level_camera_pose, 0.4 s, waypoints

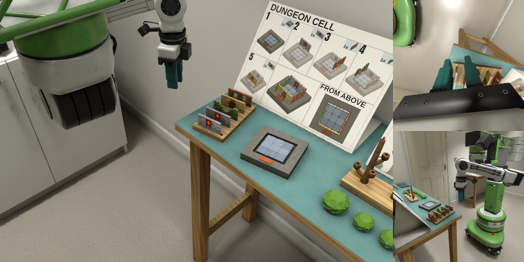R -64 538 830, 0 100 0, 31 0 95, 26. Camera 675, -1 66 75, 100 1 0
R484634458500600500531500595026

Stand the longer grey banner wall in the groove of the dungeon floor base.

R513638449500600500562500579026
